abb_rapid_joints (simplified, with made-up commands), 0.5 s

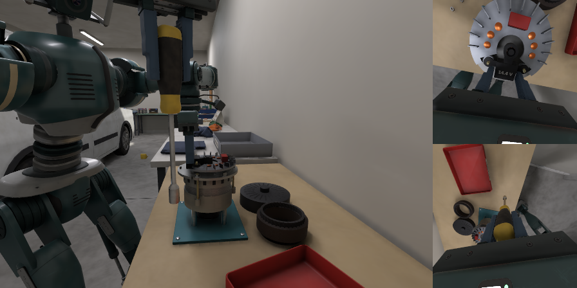R joints 125 48 -108 91 -66 98 86, 469 -261 365, -1 2 -100, -70 -72 -1, 29. L joints 94 15 -95 102 -88 86 106, 395 -4 186, 2 1 -100, 34 -94 0, 46. Torso joints 401. Base. Camera 595 -518 327, -24 95 -19, 97 24 0
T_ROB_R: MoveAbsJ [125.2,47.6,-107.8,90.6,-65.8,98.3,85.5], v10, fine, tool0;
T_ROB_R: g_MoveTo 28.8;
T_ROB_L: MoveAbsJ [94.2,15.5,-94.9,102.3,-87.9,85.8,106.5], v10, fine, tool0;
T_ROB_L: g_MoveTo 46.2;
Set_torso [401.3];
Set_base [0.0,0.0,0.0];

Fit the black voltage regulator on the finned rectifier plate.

T_ROB_R: MoveAbsJ [125.2,47.6,-107.7,90.6,-65.8,98.4,85.6], v10, fine, tool0;
T_ROB_R: g_MoveTo 0.0;
T_ROB_L: MoveAbsJ [96.8,16.7,-92.6,102.8,-85.0,88.2,105.8], v30, fine, tool0;
T_ROB_L: g_MoveTo 19.9;
